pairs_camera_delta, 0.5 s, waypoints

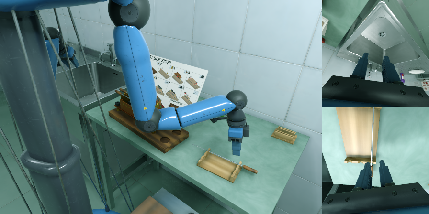R 305 172 917, 16 88 45, 37 -48 79, 22. L -473 -228 1222, 7 41 91, -99 -6 11, 36. Base. Camera 704, 0 -86 -51

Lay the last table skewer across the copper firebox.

R: position x=+49 y=+36 z=-32 rotation rx=-0.3 ry=+12.1 rz=+7.3 | base forward=+0 left=+0 turn_left=+0.0
